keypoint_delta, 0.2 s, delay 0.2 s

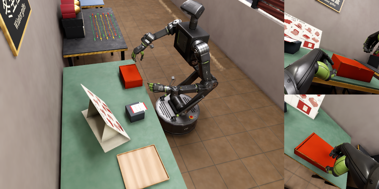R -4 1013 1524, 0 100 2, -95 1 -31, 36, tips 15 21 124, 21 73 126, 4 73 126, -12 73 121, -27 75 110. L 95 1134 1348, -69 28 66, 71 45 54, 7, tips 16 -30 123, 17 -60 123, 6 -43 72, -10 -41 65, -21 -39 59. Base. Camera 1198, 2 68 73, 100 -3 0

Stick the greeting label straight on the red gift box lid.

R500500500496501498504501501t500500500i500500500m500500500r500500500l500500500 L483480442551539514529525523t499506501i498491502m500500502r500500501l500500501 B500500500
